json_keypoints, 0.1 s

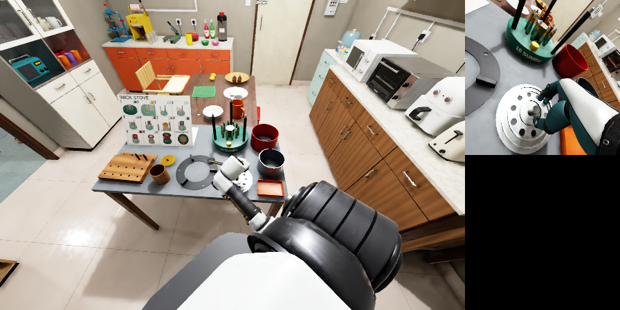R 369 -367 57, 1 0 -100, 49 -87 0, 35, tips 15 22 124, 24 71 125, 6 72 125, -10 40 66, -21 39 59. Base. Head -41 49. Camera 52 -56 713, 49 -43 -76, -66 -75 0
{"arm": {"points": [368.7, -366.6, 177.3, 355.9, -343.1, 57.1, 382.9, -390.5, 57.4], "thumb": [14.7, 22.0, 124.3], "index": [23.7, 71.3, 125.2], "middle": [6.0, 71.9, 125.0], "ring": [-9.8, 40.0, 65.8], "little": [-20.8, 38.7, 59.5]}, "base": [0.0, 0.0, 0.000], "head": [-0.723, 0.850]}

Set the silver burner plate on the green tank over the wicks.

{"arm": {"points": [369.0, -366.7, 173.1, 356.2, -343.1, 53.0, 383.2, -390.7, 53.2], "thumb": [14.9, 21.6, 124.3], "index": [23.7, 71.9, 125.2], "middle": [6.0, 72.4, 124.6], "ring": [-9.9, 40.5, 65.7], "little": [-21.3, 38.7, 59.7]}, "base": [-0.1, -0.1, 0.000]}
